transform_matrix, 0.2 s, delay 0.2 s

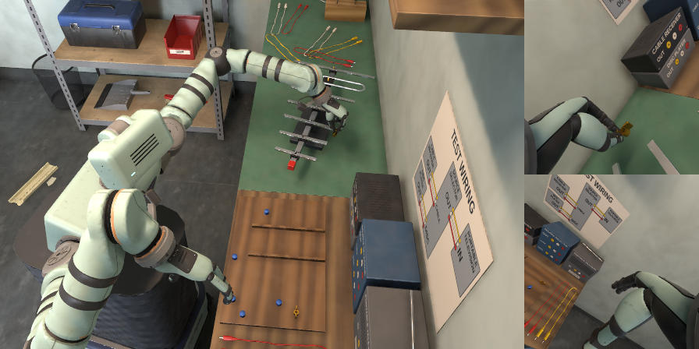R 484 -268 453, 0 0 -100, 100 0 0, 81, tips 13 -10 103, 18 89 104, 3 90 105. L 598 505 144, 9 -1 -100, -100 3 -9, 0, tips 13 -34 104, 14 -44 105, 5 -38 53. Base. Camera 690 -562 1134, -20 62 -76, 95 30 -1
right matrix: 0.002 1.000 -0.004 0.484 1.000 -0.002 0.004 -0.268 0.004 -0.004 -1.000 0.453; gripper: 0.081; thumb: 0.013 -0.010 0.103; index: 0.018 0.089 0.104; middle: 0.003 0.090 0.105
left matrix: -0.032 -0.995 0.091 0.598 -0.999 0.031 -0.007 0.505 0.004 -0.091 -0.996 0.144; gripper: 0.000; thumb: 0.013 -0.034 0.104; index: 0.014 -0.044 0.105; middle: 0.005 -0.038 0.053
base: 0.000 0.000 0.000

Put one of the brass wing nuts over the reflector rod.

right matrix: 0.002 1.000 -0.003 0.484 1.000 -0.002 0.003 -0.266 0.003 -0.003 -1.000 0.454
left matrix: -0.040 -0.995 0.092 0.597 -0.999 0.039 -0.012 0.507 0.009 -0.092 -0.996 0.144; thumb: 0.015 -0.044 0.100; index: 0.016 -0.034 0.101
base: -0.011 0.054 0.000
